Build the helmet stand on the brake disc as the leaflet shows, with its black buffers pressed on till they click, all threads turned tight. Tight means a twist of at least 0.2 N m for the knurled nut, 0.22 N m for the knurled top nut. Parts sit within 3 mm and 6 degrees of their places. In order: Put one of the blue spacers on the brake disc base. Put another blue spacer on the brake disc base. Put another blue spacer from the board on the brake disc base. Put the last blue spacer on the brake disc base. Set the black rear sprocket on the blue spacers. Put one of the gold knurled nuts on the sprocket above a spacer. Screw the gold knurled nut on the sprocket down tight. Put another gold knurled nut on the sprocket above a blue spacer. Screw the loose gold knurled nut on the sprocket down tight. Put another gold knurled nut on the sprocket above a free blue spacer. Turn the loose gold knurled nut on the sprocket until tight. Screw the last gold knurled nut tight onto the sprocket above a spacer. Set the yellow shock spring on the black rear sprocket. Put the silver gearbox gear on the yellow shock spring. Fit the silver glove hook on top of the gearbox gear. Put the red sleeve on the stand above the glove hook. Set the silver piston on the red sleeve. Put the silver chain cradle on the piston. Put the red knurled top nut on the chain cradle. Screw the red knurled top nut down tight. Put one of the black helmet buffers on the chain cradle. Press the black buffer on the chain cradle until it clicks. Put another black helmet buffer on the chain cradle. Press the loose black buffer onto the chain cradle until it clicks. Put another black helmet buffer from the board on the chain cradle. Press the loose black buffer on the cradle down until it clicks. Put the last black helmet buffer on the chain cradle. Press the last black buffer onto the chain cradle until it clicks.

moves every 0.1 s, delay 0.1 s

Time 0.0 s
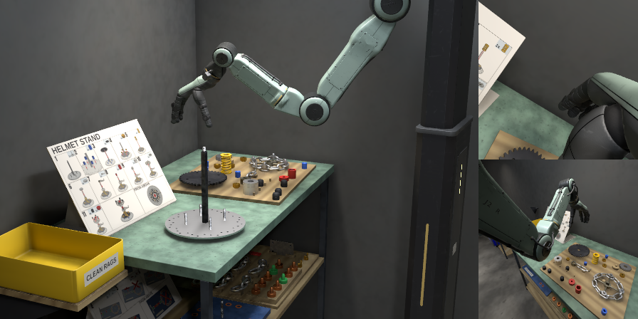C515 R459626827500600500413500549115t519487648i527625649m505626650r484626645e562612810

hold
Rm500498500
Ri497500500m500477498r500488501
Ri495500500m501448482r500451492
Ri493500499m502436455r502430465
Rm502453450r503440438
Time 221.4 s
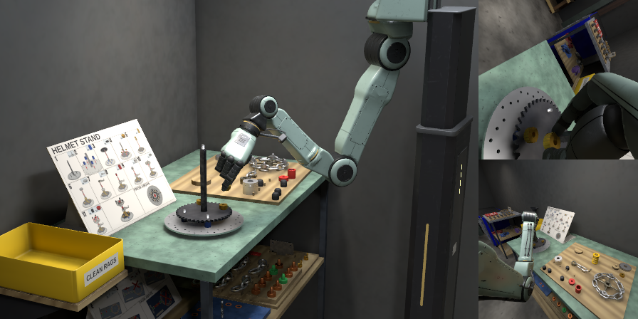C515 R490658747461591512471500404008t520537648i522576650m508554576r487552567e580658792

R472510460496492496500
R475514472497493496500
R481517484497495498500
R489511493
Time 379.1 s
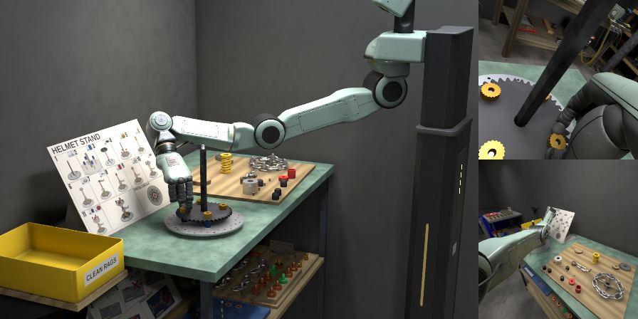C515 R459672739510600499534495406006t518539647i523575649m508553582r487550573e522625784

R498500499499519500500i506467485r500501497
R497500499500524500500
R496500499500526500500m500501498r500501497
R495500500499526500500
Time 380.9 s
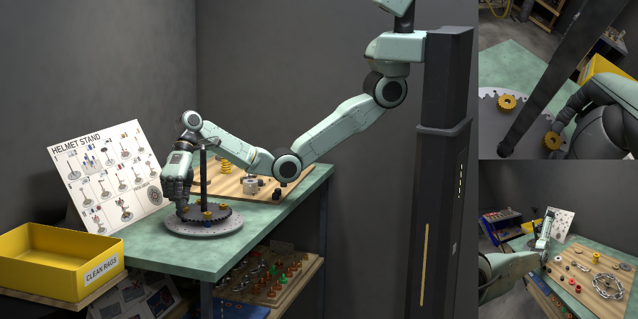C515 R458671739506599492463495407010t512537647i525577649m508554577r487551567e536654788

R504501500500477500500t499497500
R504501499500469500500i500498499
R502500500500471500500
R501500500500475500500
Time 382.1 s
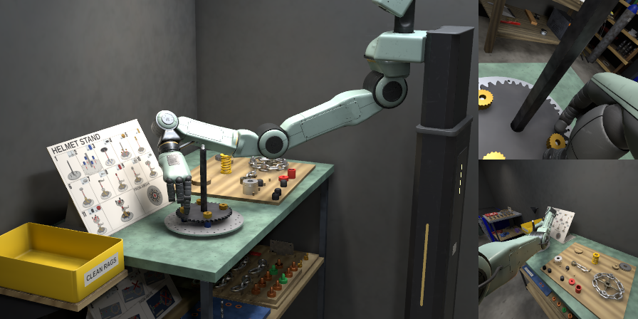C515 R459671739509600497521495402012t519537649i520585650m508552589r487548580e525633786

Rt504529488i505469490m500500496r500500496
Rt505539483i507464485
R500500499499502500500i506467486m500500496r500500496
R499500498499510500500t505537483i506467486m500500496r500500497
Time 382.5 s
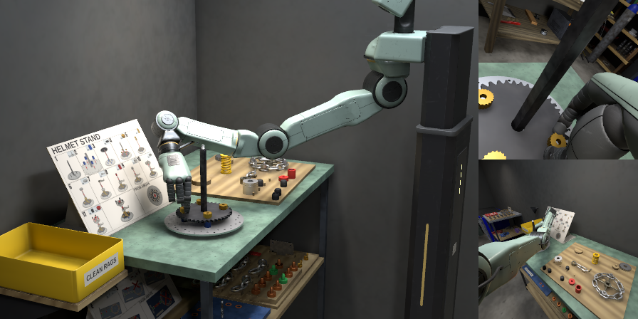C515 R459672739510600498521496402005t519540648i521577649m508552586r487548576e525633786

R498500498499520500500m500500496r500500497
R498500499499524500500m500500496r500501497
R497500499500525500500t507537483m500500496r500501497
R495501499500526501500
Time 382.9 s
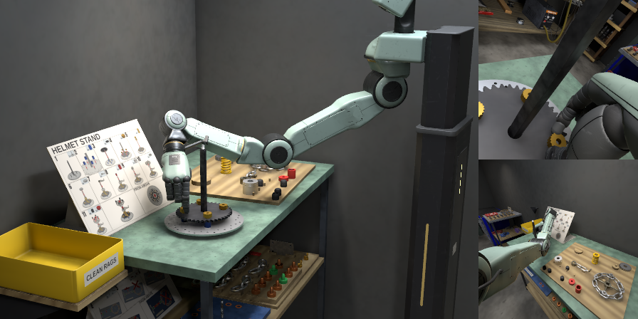C515 R460671739509599495499495400004t516541647i524576649m508552581r487548572e529644788

R494500499499526501500t511537483m500501497r500501497
R495501500499526500500
R496501501499524500500t510529489i502475490
R496500501499516501500t504510497i499491497m500499501r500500501
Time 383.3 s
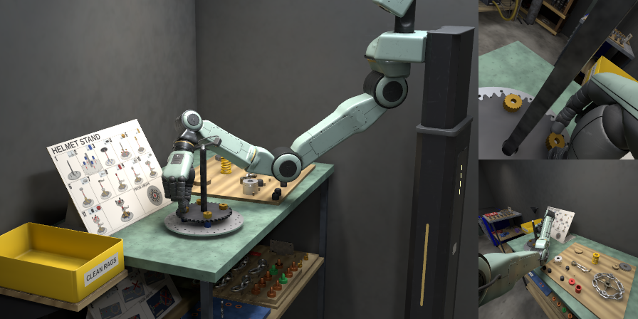C515 R459671739507599493463496407005t513541647i524576649m508553577r487550569e537655788

Rt502499500i499500500r500499502
Ri499501500
Rt501500500i500501500
Rt499500500
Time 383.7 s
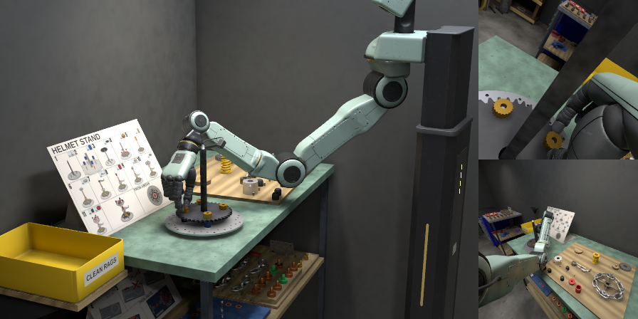C515 R458671739505599491451495413008t515538648i524578649m508552578r487549570e539658788

Rt499499500i500501500
Rt499498500i500501500
Rt499498500
Ri500499500
hold
R500501499500497500500t499499500i500498500
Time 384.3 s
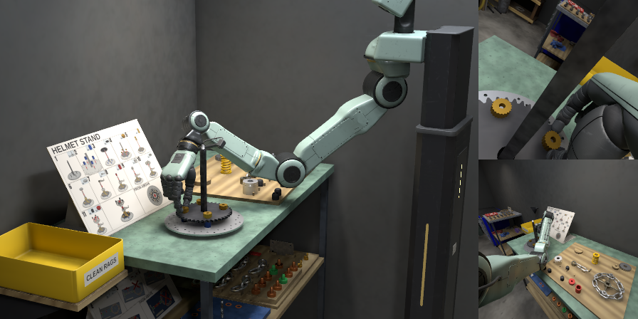C515 R458671739505599491450495413010t515537647i524580649m508552578r487549570e539658788

R502501499500485500500t499499500i500498500
R504501498500472500500
R503501499500468500500t499499500
R501501499500469500500i500498499
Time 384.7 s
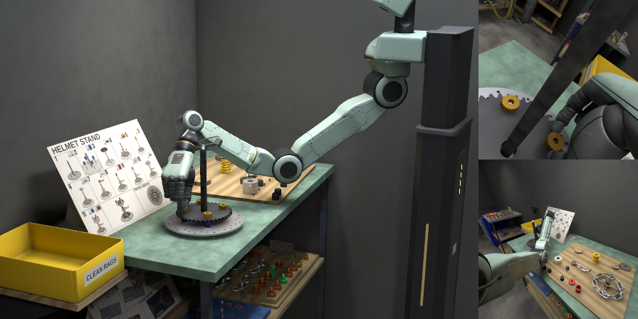C515 R459671739507600493471495405009t514537647i524578650m508552578r487549570e535653788

R500501499500473500500
R499501499500477500500
R499501500500479500500t499501499
R499501500500483500500t504497501i496503501m499500512r500499509
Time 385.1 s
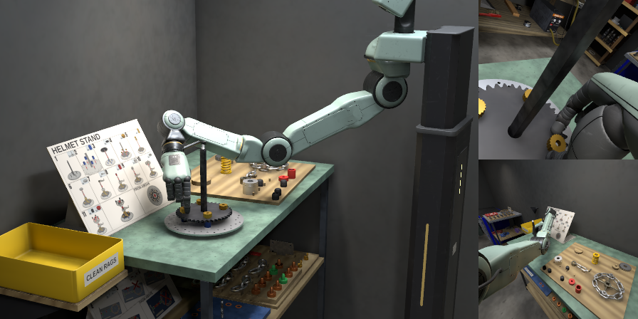C515 R460671738509600496512495401009t515536647i524576649m508552578r487549570e527638786

R499501499499491500500i496501501
Ri497500501
R500501500500500500500i499497501m500501502
Ri500496501
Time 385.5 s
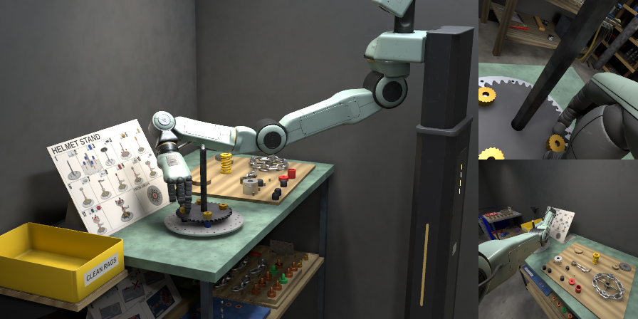C515 R459671738510599497528494404012t518534648i521578650m508552589r487548579e523629785

Ri501495500
Ri500497499
Rt502511498i502487496m500500499r500500499
Rt503526492i504473489m500500496r500500497
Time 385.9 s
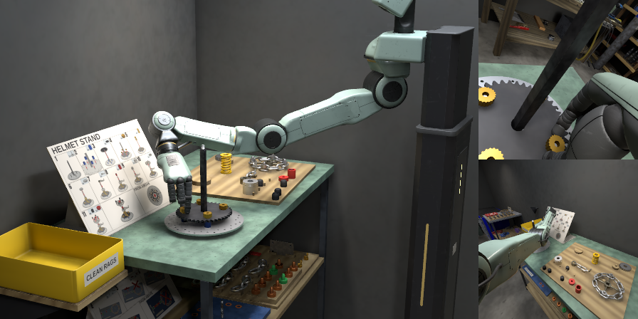C515 R459671738510599497528495404011t519533648i521575650m508552589r487548579e523629785

Rt505538485i507462482r500500496
R499501501500504500500m500500496
R498501500500512500500i507463482m500500496r500500497
R498500500500520500500m500500496r500500497
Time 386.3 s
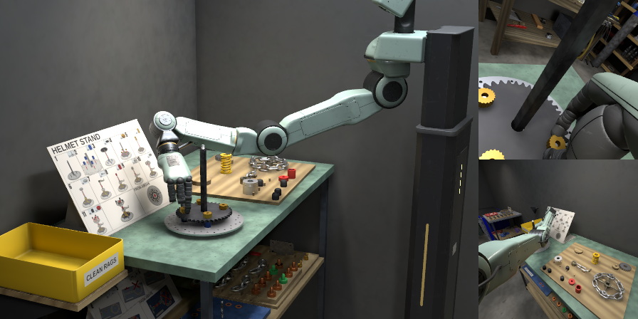C515 R459671738510599497524495403007t519537648i522573650m508552585r487548575e524631785

R497500501500524500500m500500496r500500497
R496501501499525500500m500500496r500501497
R495501501499525501500t509535485m500500496r500501497
R494501502500526501500
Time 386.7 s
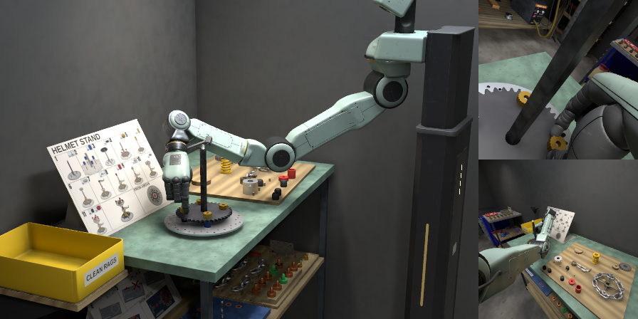C515 R460671738509599494490495401006t513537647i524572650m508553579r487549571e530645787

R493501502500526500500t513536485m500501497r500501497
R492500503499523501500t510524493i501476490m500501499r500501499
R494500503499514501500t503506499i500494498m500500501r500500501
Rt501500500i501500500
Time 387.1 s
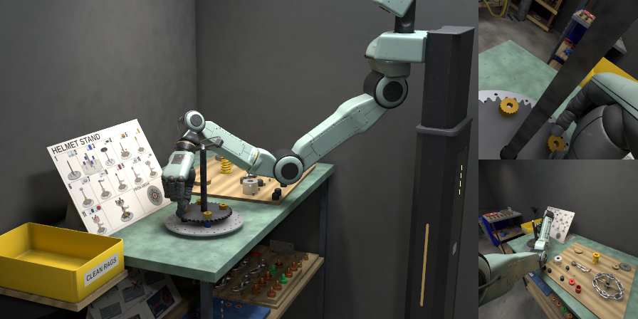C515 R459671738506599492459495409008t512537647i521573650m508553577r487550569e537655788

Ri502499500
Rt498499500i501499500
hold
Rt499495500i501501499
Rt502494500i499503499m500499504r500499504
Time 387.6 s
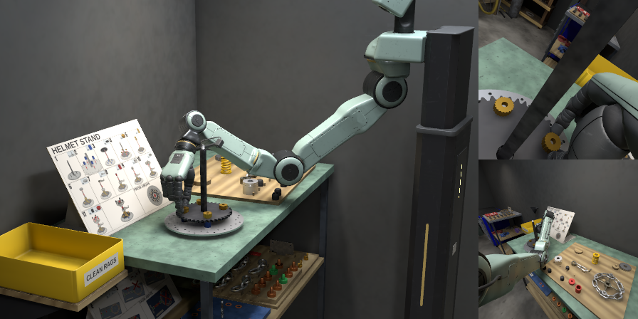C515 R458671739505599491457494410009t513536647i523576651m508553578r487549570e538656788

R500501501t504493501i498504499m500500507r500499506
Rt506494501i497504499m500500507r500499507
Rt507496502i498502500m500500507r500500505
Rm500499504r500500503
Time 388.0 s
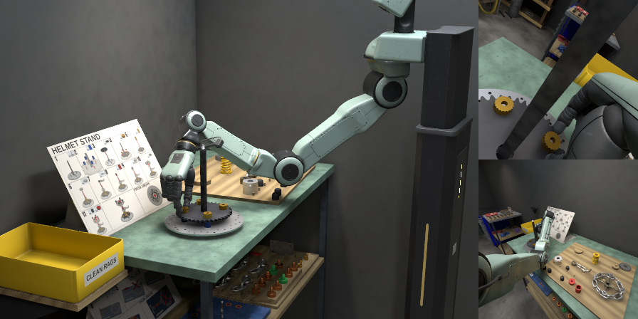C515 R458671739505599491457495410017t517531648i521580649m508552585r487548577e538656788

Rt505498502m500500503
Rt505498501r500500501
hold
Rt503499500
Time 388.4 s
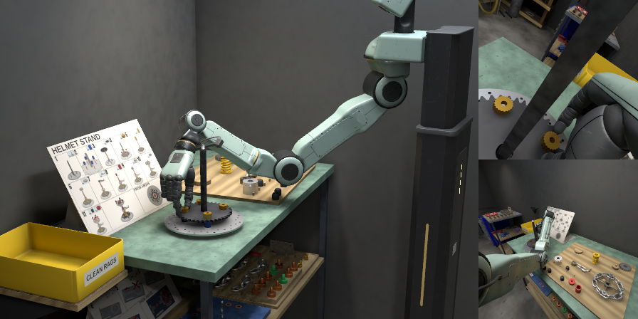C515 R458671739505600492457495410017t521530649i521581650m508552589r487548579e538656788

R501499499
R500495500t501500500e501494500
R500490500t499501500e501489500
R500486500t497502500e500485500
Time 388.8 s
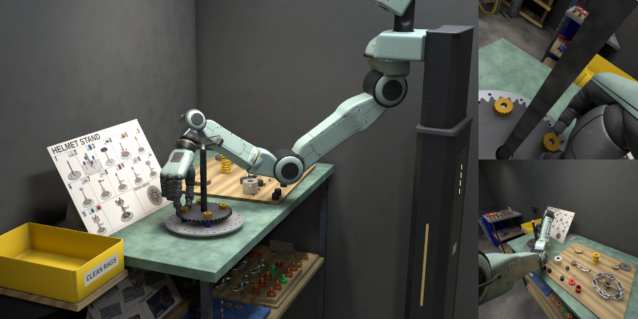C515 R458670739505599491457495410018t523530649i521581650m508552589r487548580e538655788

R501483500e500483500
R500479500e500480500
R500476500e499478500
R500473500e498477499
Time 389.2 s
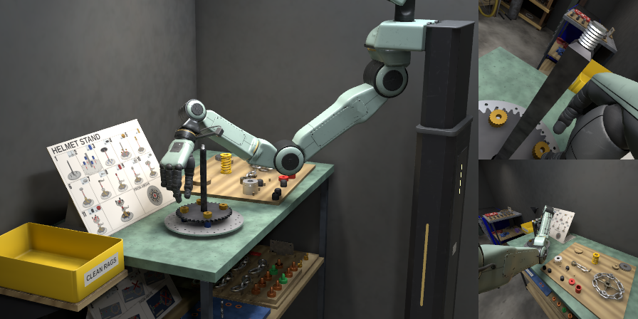C515 R458661739505599491457494410016t520531649i521581650m508552589r487548580e538648788

R500476500e499478499
R500479500e500479500
R500480500e500479500
R500479500e500479500
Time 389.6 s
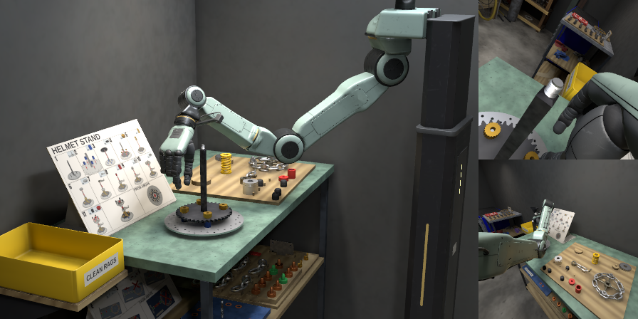C515 R458651739505599491457494410016t520531649i521581650m508552589r487548580e537638788

R500479500e500479500
R500479500e500479500
R500480500e500479500
R500479500e500479500
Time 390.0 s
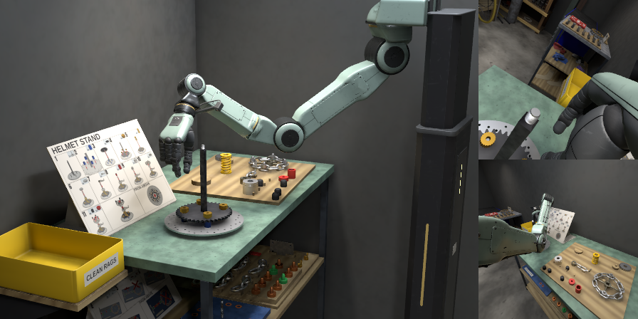C515 R458642739505599491457494410016t520531649i521581650m508552589r487548580e537629788

R501478500e500479500
R500479500e500479500
R500479500e499479500
R500479500e499479500
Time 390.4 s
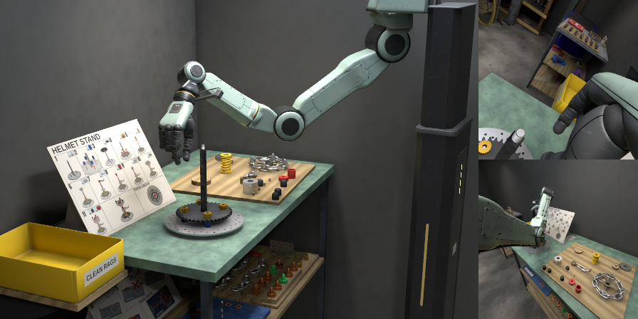C515 R458633739505599491457494410016t520531649i521581650m508552589r487548580e537619788

R500480500e500479500
R500479500e500479500
R501479500e500480500
R501480500e500480500
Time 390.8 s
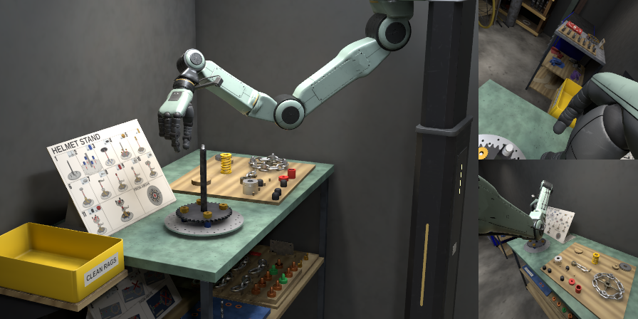C515 R458623739505599491457494410016t520531649i521581650m508552589r487548580e537610788

R500480500e500479500
R500479501e500478500
R500477501e499478500
R500479500e500479500
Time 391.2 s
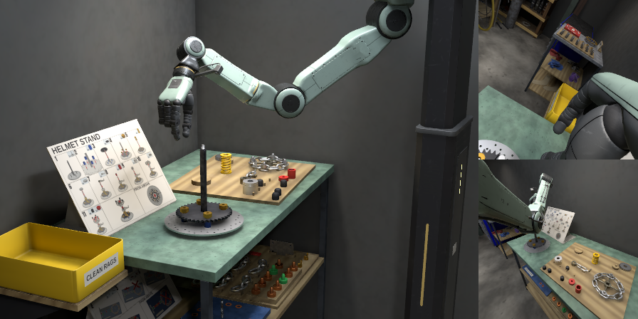C515 R458614739505599491457494410016t520531649i521581650m508552589r487548580e537601788

R500479500e500479500
R500479500e500479500
R500480500e500479500
R500480500e500479500
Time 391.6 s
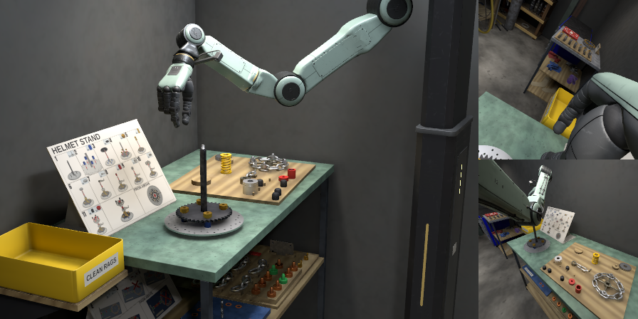C515 R458605739505599491457494410016t520531649i521581650m508552589r487548580e537592788

R500479500e500479500
R500478500e500479500
R501479500e500479500
R501481500e501480500
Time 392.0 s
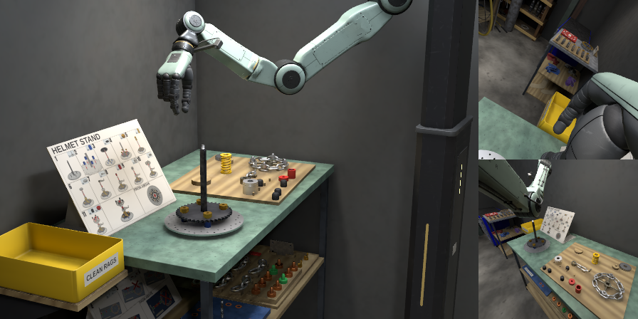C515 R458595739505599491457494410016t520531649i521581650m508552589r487548580e537582788

R500485500e501481500
R500489500e501486500
R500493500e500492500
hold
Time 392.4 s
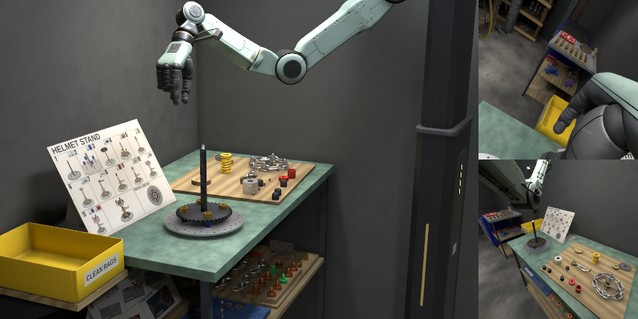C515 R458589739505599491457494410016t520531649i521581650m508552589r487548580e538575788

R500498501
hold
hold
hold
R502494511500502499500
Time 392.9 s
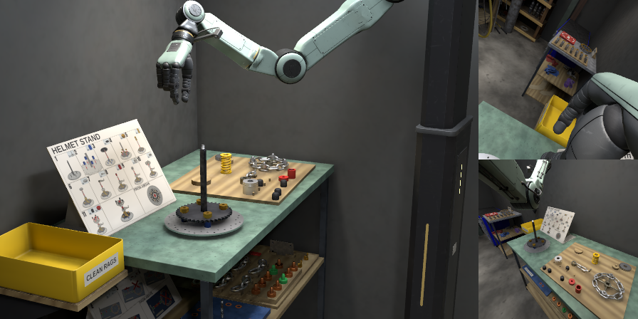C515 R458589739505599491457494410016t520531649i521581650m508552589r487548580e538574788

R505491524500504499500t499498499i499502500
R508503537499506499500t500495500i499505500
R510519544498507498500t500491500i499508500
R510527546499507497500t500490500i499509500
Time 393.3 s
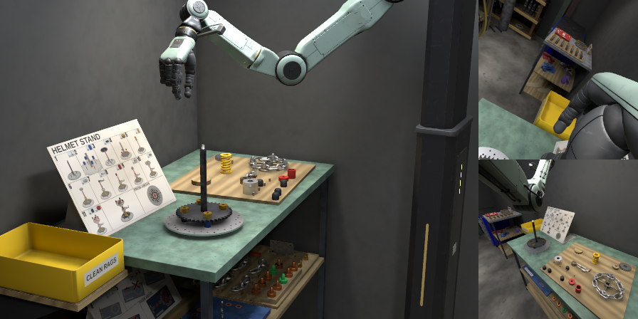C515 R460588748506599490452494413019t520530649i520583650m508552589r487548580e540577793

R510528545499507497500
R510527544499507497500
R510526545499507497500t500499500
R510525546499507498500
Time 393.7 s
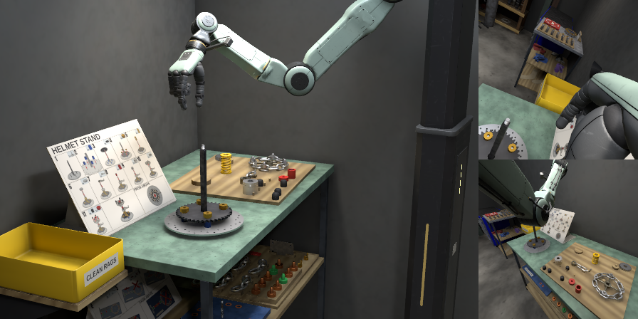C515 R464600768508599487442494419032t520520649i519592650m508552589r487548580e548587804

R511524546499508498500
R511524546499508497500
R510524546499507498500
R510524546499507498500
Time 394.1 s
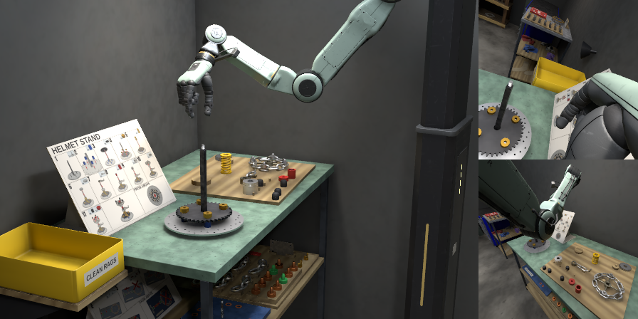C515 R469611788510598484433495426033t519520649i519592650m508552589r487548580e557594813

R510525546499508498500
R510525546499508498500
R511526546499508498500
R510525546498508498500
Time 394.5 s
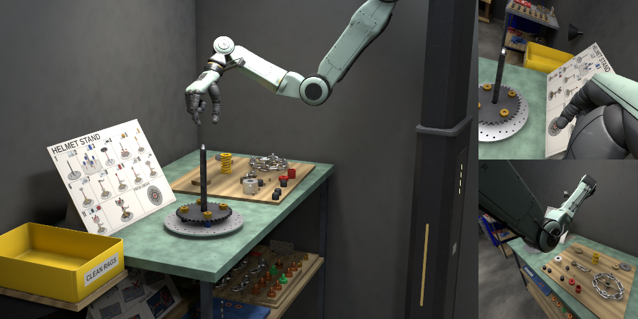C515 R473622808511597480424495435033t519520649i519592650m508552589r487548580e564598820

R510526546498508498500
R510526545499508499500
R510526545499508499500
R510526545498508498500
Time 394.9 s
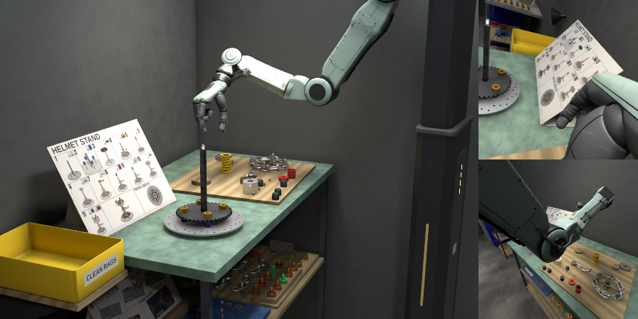C515 R478633828510596475417495445033t519520649i519592650m508552589r487548580e570600827

R511526545498508498500
R511526546499508499500
R511525546499507498500
R510525545499507498500
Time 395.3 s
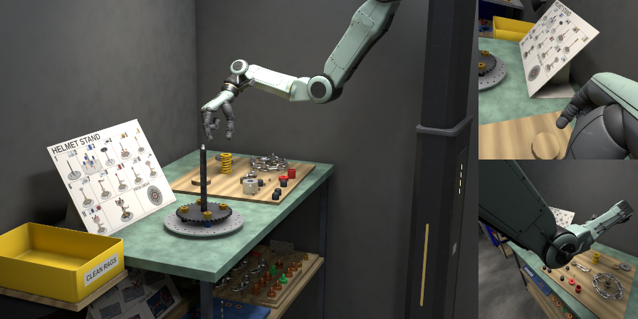C515 R482645848509595470411495455033t519520649i519592650m508552589r487548580e573599835

R510527542499507498500
R508527532499506499500
R505524521500504499500
R503514510
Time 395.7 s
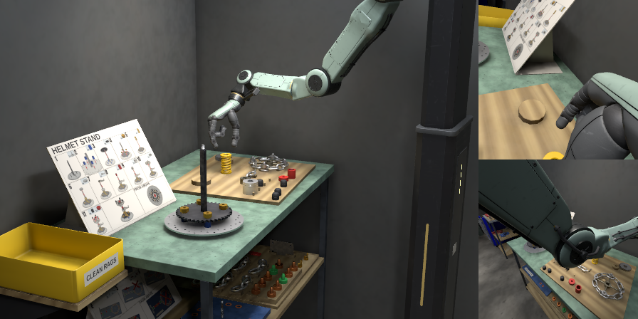C515 R487657866509594466407496465033t519520649i519592650m508552589r487548580e572594844

hold
hold
hold
hold
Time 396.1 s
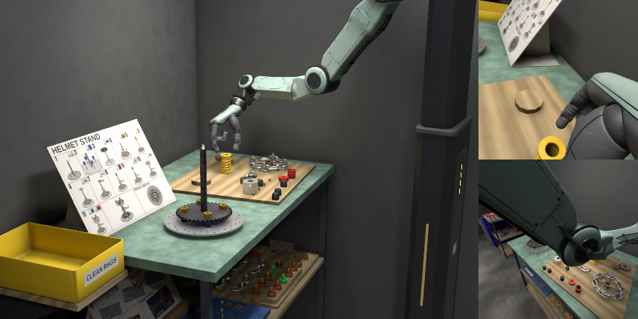C515 R487660868509594467406497466033t519520649i519592650m508552589r487548580e572593846

hold
R499507501
R499514502t500502500i500498500
R500517501t500506500i500495500
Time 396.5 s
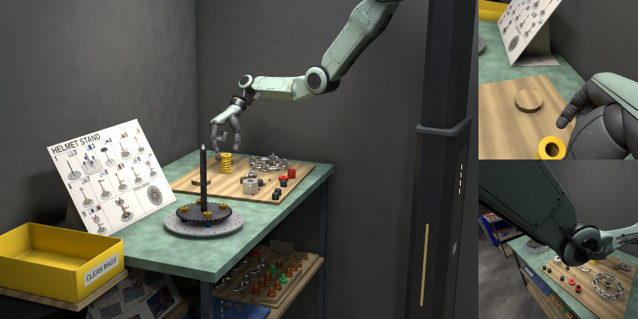C515 R487662868509594467406497466033t519520649i519592650m508552589r487548580e571593846

R500517500t500509500i500492500
R500515500t500511500i501490500
R500512500t500504499i500496499
R501508500t500499500i500499500
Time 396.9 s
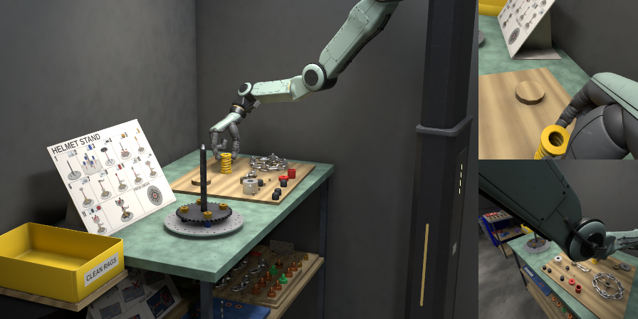C515 R487669869509594467406497466021t520528649i520584650m508552589r487548580e569591848

Rt500503499i500495499
Rt501511498i502488498m500500497r500501497
Rt501518496i503481496m500500496r500500496
R500497500t502518496m500500496
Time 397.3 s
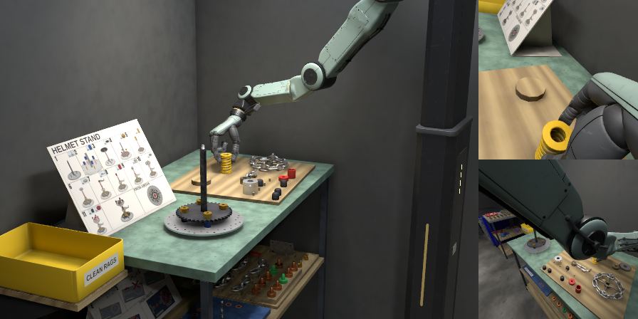C515 R487671869509594467406497466018t520530648i520582650m508552588r487548579e569590848

R499485498i502482495m500500496r500500497
R499473494t502519495m500500496r500500497
R498470482m500500496r500500497
R497472470499500500500m500500496r500501497
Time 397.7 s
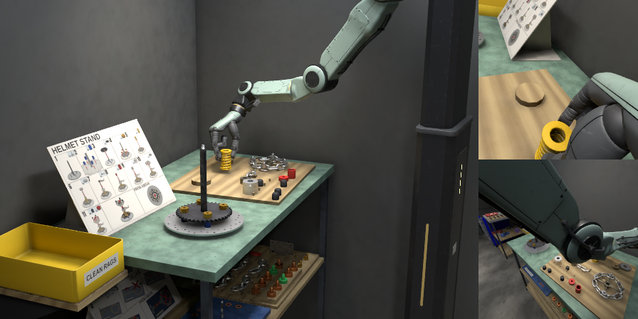C515 R487665868509594467406497466017t519531648i520580650m508552583r487549574e571593846

R496474461m500500496r500501497
R495476455
R495477451m500501497r500501497
R494477451
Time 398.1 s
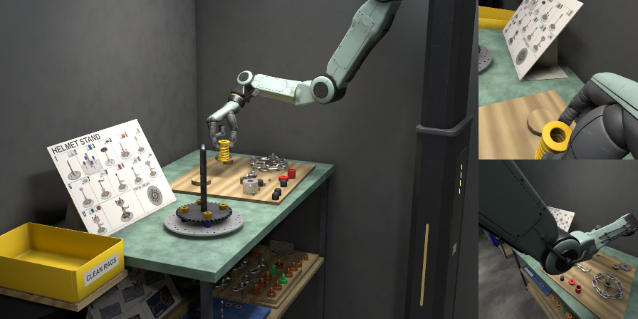C515 R485653852509594467406497466016t519531648i520580650m508552578r487550571e576601834

R494476451
R495476451m500501499r500502498
R495476451
R494476451
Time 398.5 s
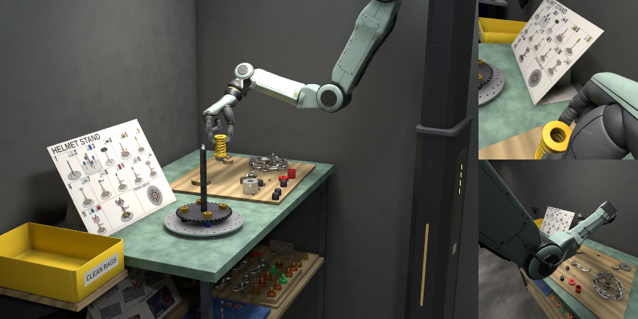C515 R483643830509594467406497466017t519531648i520580650m508553576r487551568e580605824

R494476451499499500500
R495476451
R494476451
R494476451
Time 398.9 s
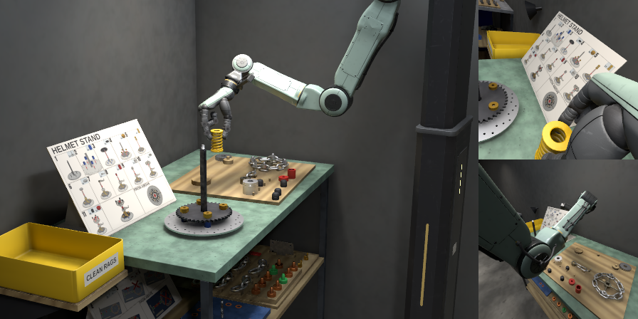C515 R480633808509594467406497465017t519531648i520580650m508554575r487552567e580606816

R494476451
R494476451
R494476451
R495477450
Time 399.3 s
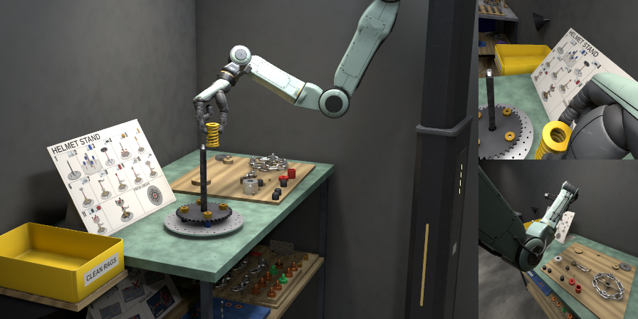C515 R478623786509594467406497465017t519531648i520580650m508554575r487552567e577606810

R495477450t503518495
R495477451
R495478451
R494479450
